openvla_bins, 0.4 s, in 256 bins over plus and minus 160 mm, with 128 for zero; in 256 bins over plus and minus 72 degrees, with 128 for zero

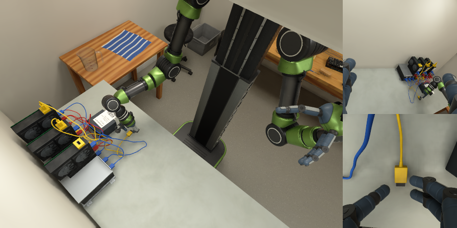R -232 87 1163, -3 48 87, -89 -42 20, 29, tips 0 -24 145, 12 23 146, -12 22 146. L 329 56 556, -93 36 3, -35 -92 17, 126, tips 0 75 145, 12 -74 147, -12 -74 147. Base. Camera 1934, 7 -55 -83

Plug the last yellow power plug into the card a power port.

122 142 139 127 132 135 59 128 128 128 128 128 128 128 128 128 128 128 128 128 128 128 255 128 128 128 128 128 128 128 128 128 128 128 128
